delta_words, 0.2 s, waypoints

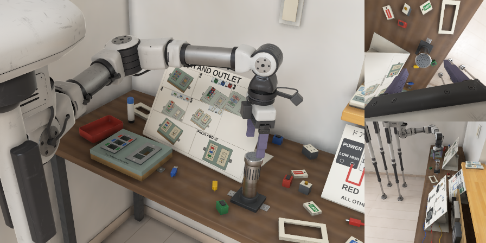R 200 559 890, -1 100 0, 10 0 -100, 91. Base. Camera 1459, 1 49 87, 100 -2 0

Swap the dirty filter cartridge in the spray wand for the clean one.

R right 2 down 7 away 5 tipaway 0 close 8 B500500500
